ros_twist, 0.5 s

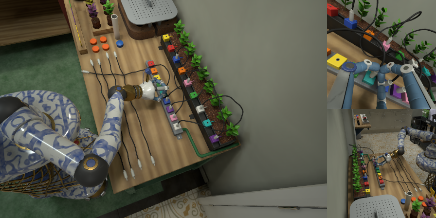R 642 25 92, 93 6 -37, 7 -100 2, 2, tips 0 -13 134, 1 3 133, -10 5 132. Base. Camera 379 -404 929, 23 36 -90, 93 -35 9

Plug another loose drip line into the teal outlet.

twist: {linear: {x: -0.010, y: 0.000, z: -0.002}, angular: {x: 0.00, y: 0.00, z: 0.00}}
gripper: {position: 0.000}
thumb: {thumb_x: 0.000, thumb_y: -0.007, thumb_z: 0.005}
index: {index_x: 0.008, index_y: 0.004, index_z: 0.009}
middle: {middle_x: -0.007, middle_y: 0.005, middle_z: 0.008}
cmd_vel: {linear: {x: 0.000, y: 0.000}, angular: {z: 0.000}}
